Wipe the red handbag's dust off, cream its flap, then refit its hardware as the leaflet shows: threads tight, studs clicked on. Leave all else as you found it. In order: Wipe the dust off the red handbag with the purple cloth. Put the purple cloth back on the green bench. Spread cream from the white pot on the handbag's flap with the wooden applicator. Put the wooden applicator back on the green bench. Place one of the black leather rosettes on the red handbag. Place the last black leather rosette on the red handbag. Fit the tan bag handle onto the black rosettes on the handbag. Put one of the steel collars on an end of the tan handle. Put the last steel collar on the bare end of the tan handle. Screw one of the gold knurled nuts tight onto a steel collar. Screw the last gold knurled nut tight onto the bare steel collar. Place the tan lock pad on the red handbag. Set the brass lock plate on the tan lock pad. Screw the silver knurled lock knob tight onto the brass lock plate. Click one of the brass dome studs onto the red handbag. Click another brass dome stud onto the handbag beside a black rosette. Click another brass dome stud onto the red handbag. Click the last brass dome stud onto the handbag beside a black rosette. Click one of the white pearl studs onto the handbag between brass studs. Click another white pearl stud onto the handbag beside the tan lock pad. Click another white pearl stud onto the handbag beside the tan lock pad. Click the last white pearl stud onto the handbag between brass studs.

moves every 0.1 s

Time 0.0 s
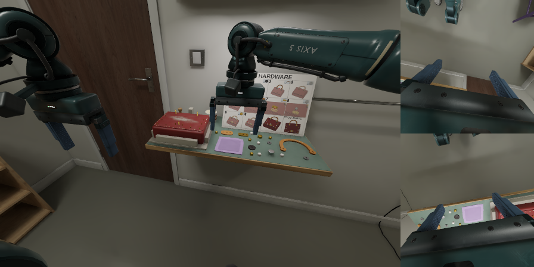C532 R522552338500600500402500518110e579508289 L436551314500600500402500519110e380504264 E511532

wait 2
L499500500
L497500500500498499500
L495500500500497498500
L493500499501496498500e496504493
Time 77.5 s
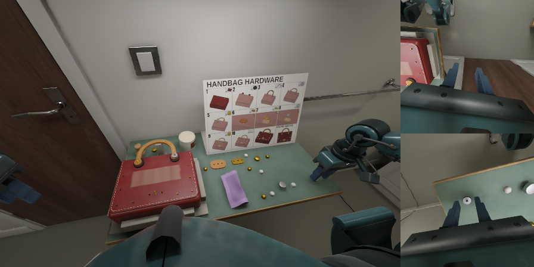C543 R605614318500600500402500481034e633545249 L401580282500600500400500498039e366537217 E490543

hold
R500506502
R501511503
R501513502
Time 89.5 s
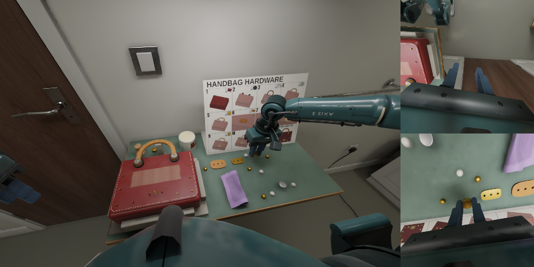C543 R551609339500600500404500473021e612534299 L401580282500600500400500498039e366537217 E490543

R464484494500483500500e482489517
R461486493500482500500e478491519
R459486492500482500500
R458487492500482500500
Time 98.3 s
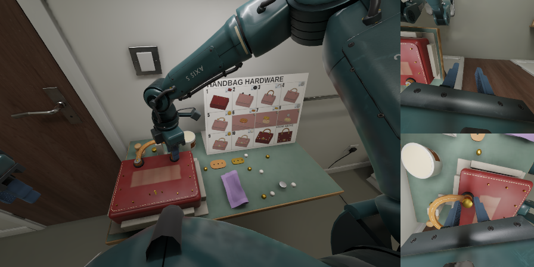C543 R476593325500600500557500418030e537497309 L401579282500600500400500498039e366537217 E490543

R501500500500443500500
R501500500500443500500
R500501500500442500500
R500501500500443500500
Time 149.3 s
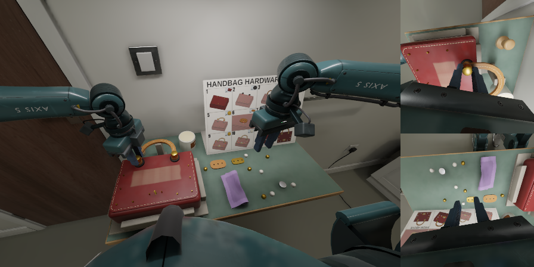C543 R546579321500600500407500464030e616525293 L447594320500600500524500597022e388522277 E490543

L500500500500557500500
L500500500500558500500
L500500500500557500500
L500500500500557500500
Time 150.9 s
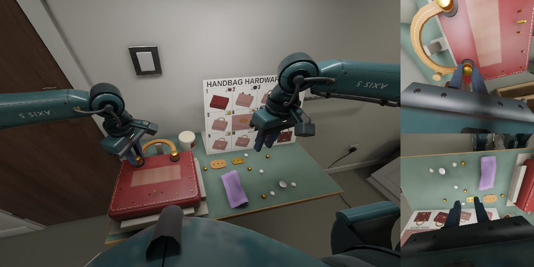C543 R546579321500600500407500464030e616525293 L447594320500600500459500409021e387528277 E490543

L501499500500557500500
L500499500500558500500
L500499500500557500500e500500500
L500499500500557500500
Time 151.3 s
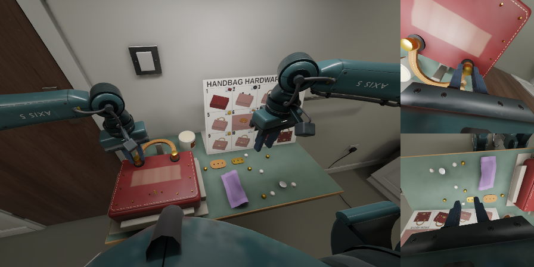C543 R546579321500600500407500464030e615525293 L447594320500600500405500469021e387529277 E490543

L500499500500557500500
L500499500500558500500
L500499500500557500500e500501500
L500499500500554500500
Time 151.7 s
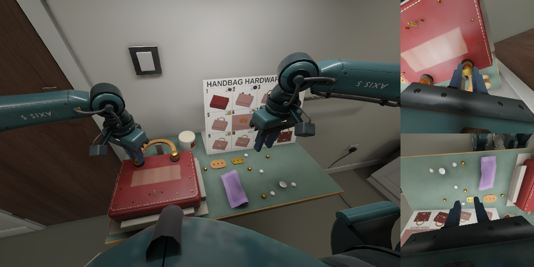C543 R546579321500600500407500464030e616525293 L448594320500600500413500549021e387530277 E490543

L500499500500534500500
L500499500500513500500
hold
hold
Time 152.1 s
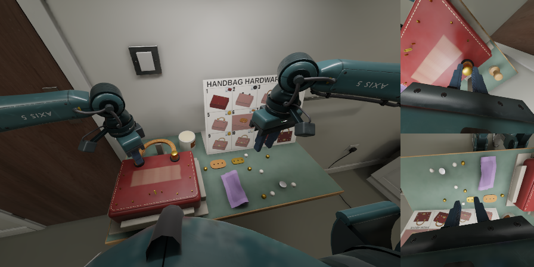C543 R546579321500600500407500464030e616525293 L448594320500600500432500573022e387531277 E490543

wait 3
L500498500
hold
hold
L500498500500477500510
L500498500500454500509e499496499
L500500500500443500500
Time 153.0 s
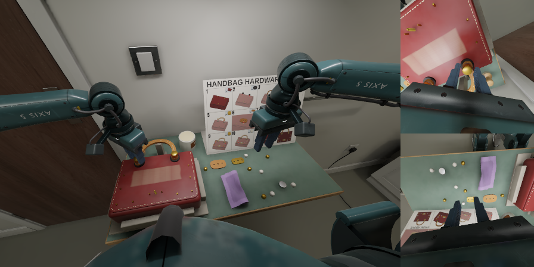C543 R546579321500600500407500464030e615525293 L447593320500600500408500539031e386531277 E490543

L500501500500443500500
L500501499500442500500e501496500
L500500499500443500500
L500500500500443500500
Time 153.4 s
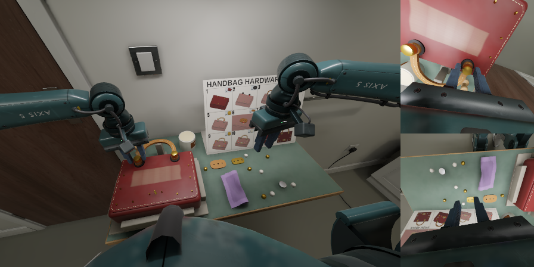C543 R546579321500600500407500464030e615525293 L448593320500600500409500458031e387529278 E490543

L500500500500443499500
L500500500500443499500e500496499
L500500500500443500500
L500500500500443500500
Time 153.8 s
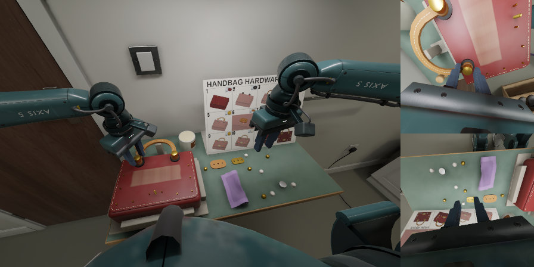C543 R546579321500600500407500464030e615525293 L448593320500600500469500405031e387528277 E490543

L500500500500442500500
L499500500500443500500e501495500
L500500500500443500500
L500500500500442500500
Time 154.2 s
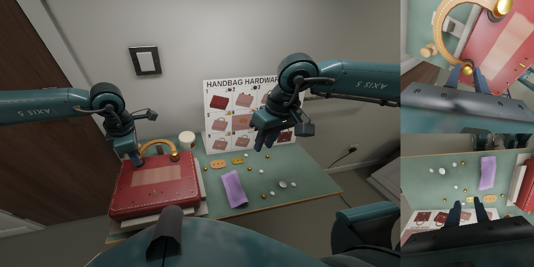C543 R546579321500600500407500464030e615525293 L447593320500600500550500413031e387526278 E490543

L500500500500442500500
L500500500500443500500e500494499
L500500500500443500500
L500500500500443500500
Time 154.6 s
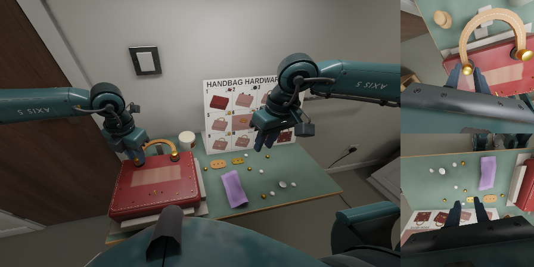C543 R546579321500600500407500464030e615525293 L447593320500600500598500478031e388525278 E490543

L500500500500443500500
L500500500500443500500e500495499
L500500500500443500500
L500500500500443500500
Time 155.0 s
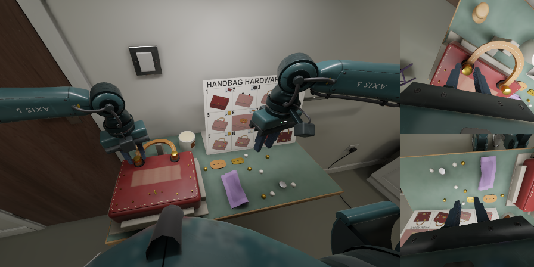C543 R546579321500600500407500464030e615525293 L447593320500600500582500557031e388523277 E490543

L500500500500443500500e502494500
L500500500500443500500
L500500499500443500500
L500500500500443500500
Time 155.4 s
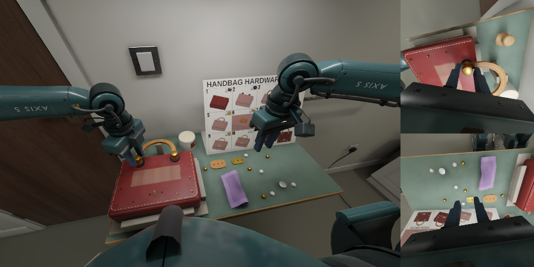C543 R546579321500600500407500464030e615525293 L447593320500600500514500599031e388522277 E490543

L500499500500446500500e503492500
L500500500500465500500
L500500500500487500500
L500500500
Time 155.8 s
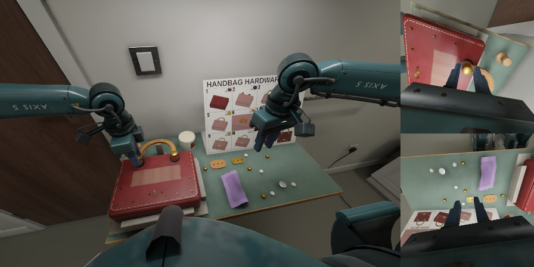C543 R546579321500600500407500464030e615525293 L447593320500600500472500596030e389519277 E490543

hold
hold
hold
L500501500
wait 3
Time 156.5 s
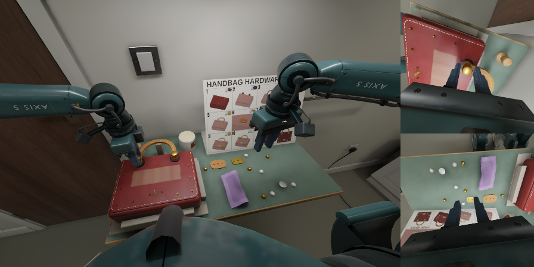C543 R546579321500600500407500464030e616525293 L447593320500600500473500596030e389520277 E490543

L500500500500523500470
L500500500500546500500
L500500500500556500500
L500500500500557500500
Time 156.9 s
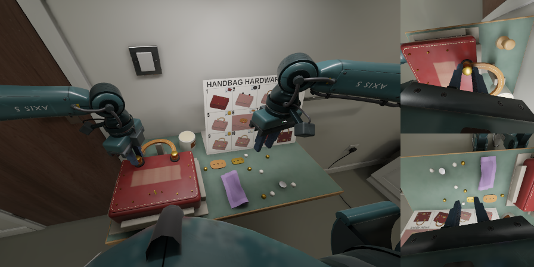C543 R546579321500600500407500464030e616525293 L448593320500600500524500597022e388522277 E490543

L500500500500558500500
L500500500500557500500e499502500
L500500500500557500500
L500500500500557500500
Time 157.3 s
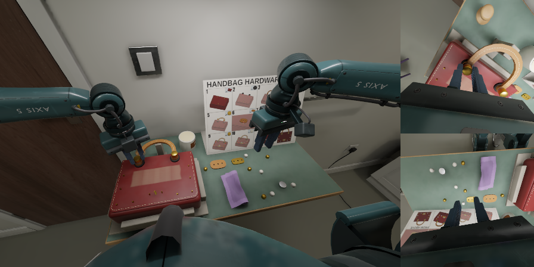C543 R546579321500600500407500464030e615525293 L447594320500600500588500548021e388523278 E490543

L500500500501558500500
L500500500501557500500
L500500500500557500500e500501500
L500500500500557500500
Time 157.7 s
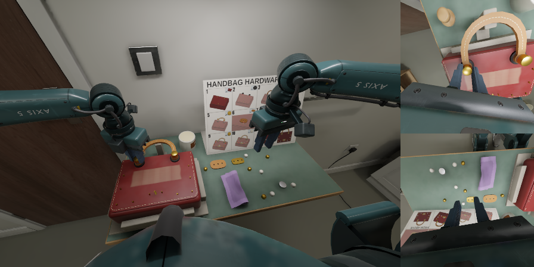C543 R546579321500600500407500464030e616525293 L447594320500600500597500477021e387525277 E490543

L500500500500557500500
L500500500500557500500
L500500500500558500500
L500500500500555500500e500500500
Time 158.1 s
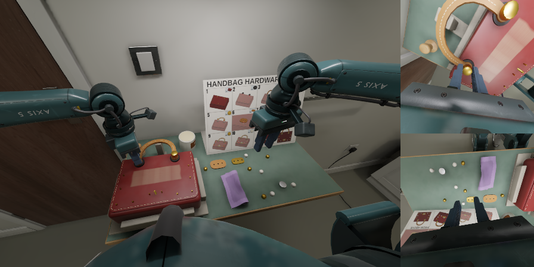C543 R546579321500600500407500464030e616525293 L447594320500600500549500413021e387527277 E490543

L500500500500542500500
L500500500500528500500
L500500500500521500500
L500500500500519500500
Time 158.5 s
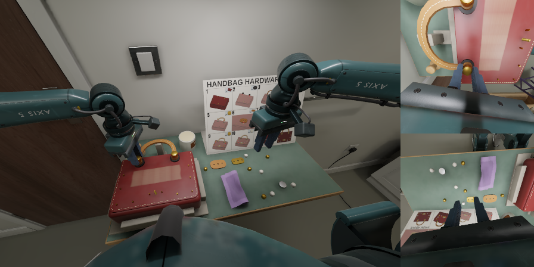C543 R546579321500600500407500464030e616525293 L447594320500600500492500400021e387527277 E490543

L500500500500518500500
L500500500500521500500
L500500500500534500500
L500500500500548500500
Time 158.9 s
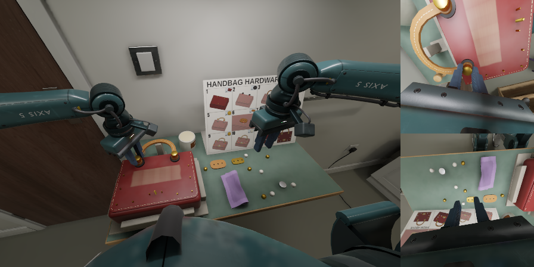C543 R546579321500600500407500464030e616525293 L447594320500600500458500409021e387528277 E490543

L500500500501556500500
L500500500501555500500e499500499
L500500500500542500500
L500500500500528500500
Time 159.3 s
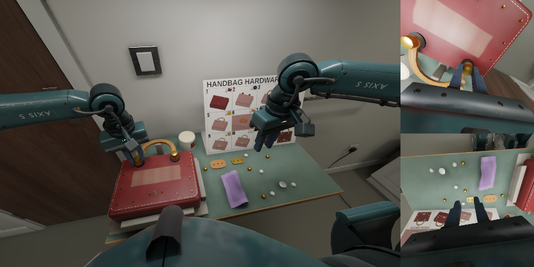C543 R546579321500600500407500464030e615525293 L447594320500600500408500461021e387529277 E490543

L500500500500521500500
L500500500500519500500
L500500500500519500500
L500500500500521500500
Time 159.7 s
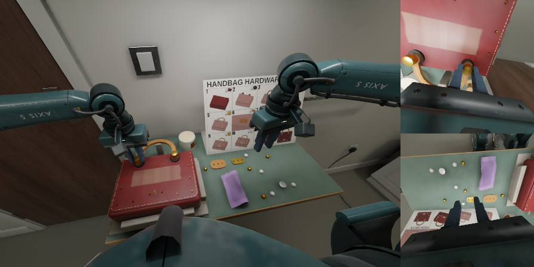C543 R546579321500600500407500464030e616525293 L447594320500600500401500489021e387530277 E490543

L500500500500534500500
L500500500500548500500
L500500500500555500500e500499500
L500500500500553500500
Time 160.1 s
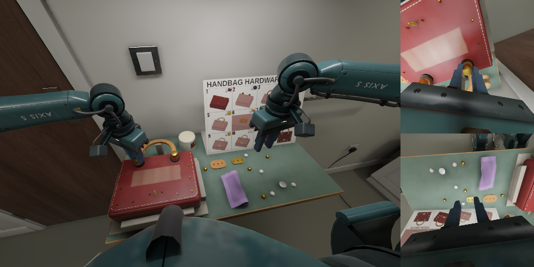C543 R546579321500600500407500464030e616525293 L447594320500600500413500549021e386531277 E490543

L500500500500535500500
L500499500500514500500
hold
hold
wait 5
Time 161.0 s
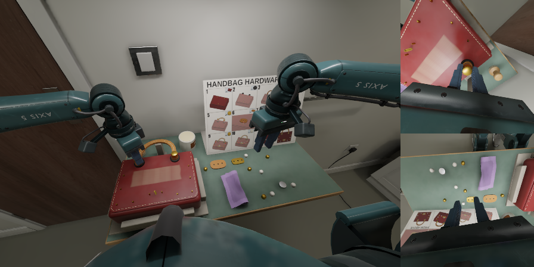C543 R546579321500600500407500464030e616525293 L447594320500600500432500573021e386531277 E490543

L500498500500477500510
L500498500500454500509
L500499500500443500500
L500501500500443500500e501495500
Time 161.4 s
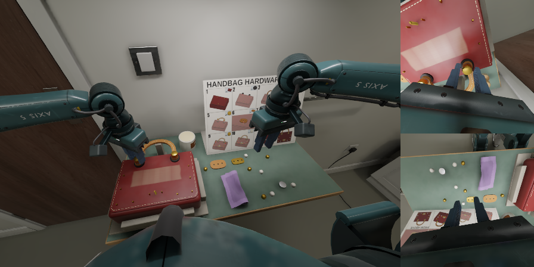C543 R546579321500600500407500464030e615525293 L447593320500600500404500529030e386531277 E490543

L500501500500443500500
L500500500500443500500
L500500500500443500500
L500500500500443500500e502496501
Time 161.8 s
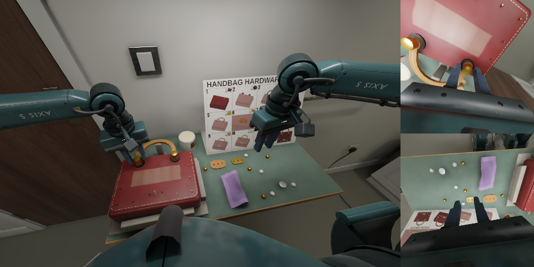C543 R546579321500600500407500464030e616525293 L447593320500600500414500449030e387529278 E490543

L500500500500443500500
L500500500500442500500
L500500499500442499500e500496499
L500500499500443499500
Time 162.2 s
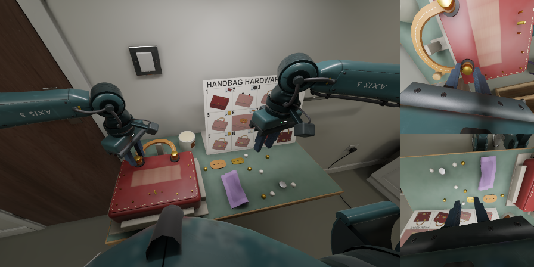C543 R546579321500600500407500464030e616525293 L447593320500600500470500405030e387528278 E490543

L500500500500443500500
L500500501500443500500
L500500500500443500500e501495500
L500500500500443500500
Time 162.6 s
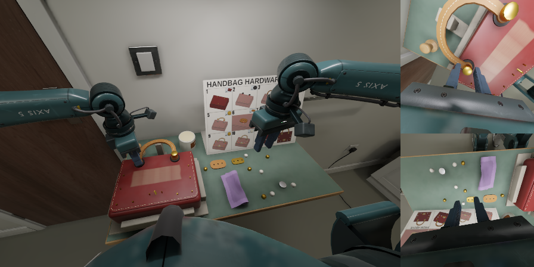C543 R546579321500600500407500464030e616525293 L447594320500600500558500419030e387526277 E490543

L500500500500443500500
L500500500500443500500
L500500500500442500500e502494500
L500500500500442500500
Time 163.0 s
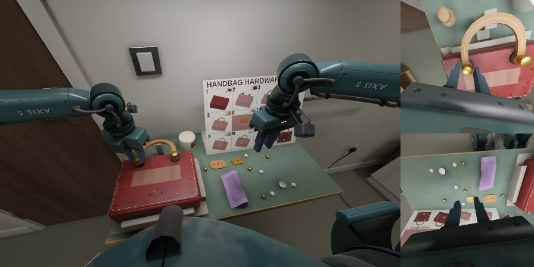C543 R546579321500600500407500464030e616525293 L448594320500600500599500489030e388525277 E490543

L500499500500443500500
L500500500500443500500
L500500500500443500500e502493500
L500500500500443500500
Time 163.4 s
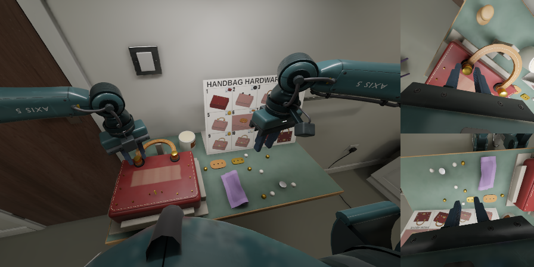C543 R546579321500600500407500464030e616525293 L447593320500600500575500566030e388523277 E490543

L500500500500443500500
L500500500500443500500
L500500500500443500500
L500500500500446500500e502493500
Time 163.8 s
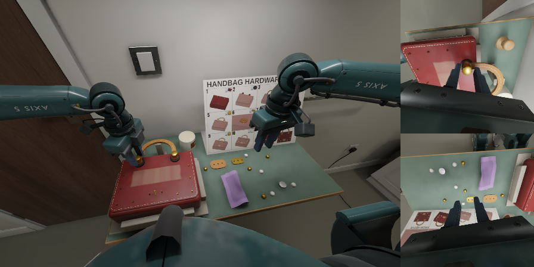C543 R546579321500600500407500464030e616525293 L447593320500600500503500600030e389521277 E490543

L500500500500466500500
L500500500500487500500
hold
hold
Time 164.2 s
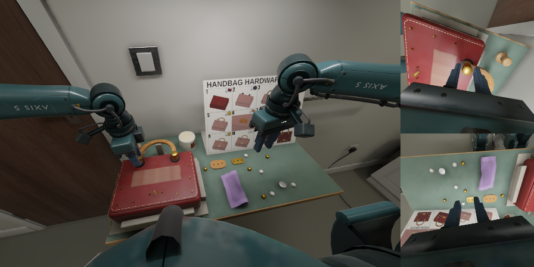C543 R546579321500600500407500464030e616525293 L447594320500600500472500596030e389520277 E490543

hold
hold
hold
L500501500
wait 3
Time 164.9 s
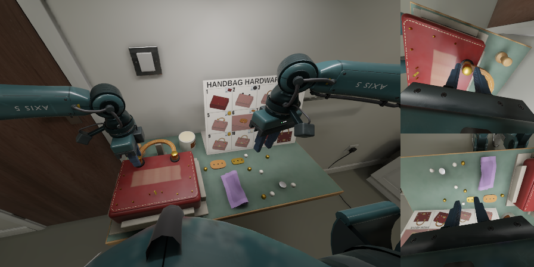C543 R546579321500600500407500464030e616525293 L447594320500600500473500596030e389520277 E490543

L500500500500523500470
L500500500500546500500
L500500500500556500500
L500500500500557500500
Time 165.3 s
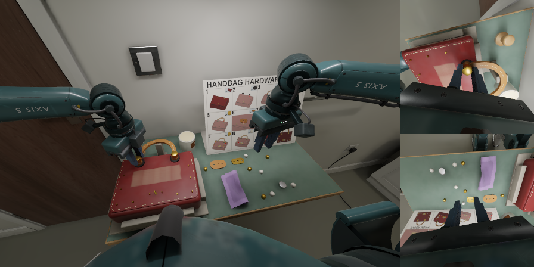C543 R546579321500600500407500464030e616525293 L447594320500600500524500597022e388522277 E490543

L500500500500557500500e498503499
L500500500500557500500
L500500500500557500500
L500500500500557500500
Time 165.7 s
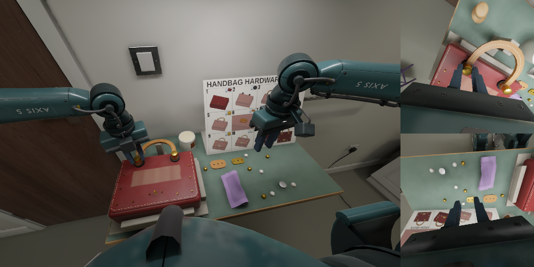C543 R546579321500600500407500464030e616525293 L447594320500600500592500538021e388524277 E490543

L500500500500557500500e498502499
L500500500500557500500
L500499500500557500500
L500499500500555500500
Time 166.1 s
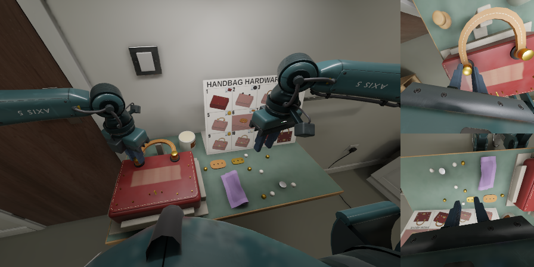C543 R546579321500600500407500464030e616525293 L447594320500600500591500458021e388525277 E490543

L500499500500542500500
L500499500500528500500
L500499500500521500500
L500499500500519500500e499498499
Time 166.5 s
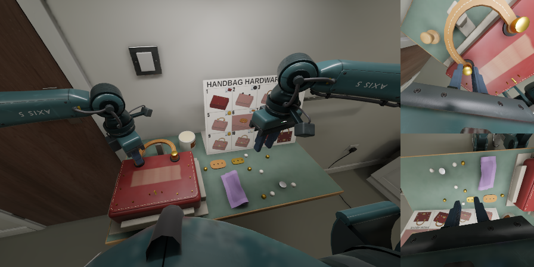C543 R546579321500600500407500464030e616525293 L447594320500600500566500425021e387527277 E490543

L500499500500519500500
L500499500500521500500
L500499500500534500500
L500499500500548500500
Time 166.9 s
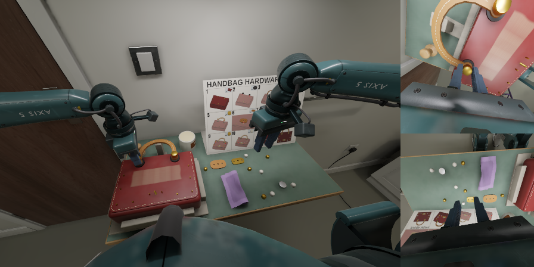C543 R546579321500600500407500464030e616525293 L447594320500600500529500404021e387527277 E490543

L500499500500556500500e500501500
L500499500500557500500
L500499500500557500500
L500499500500557500500
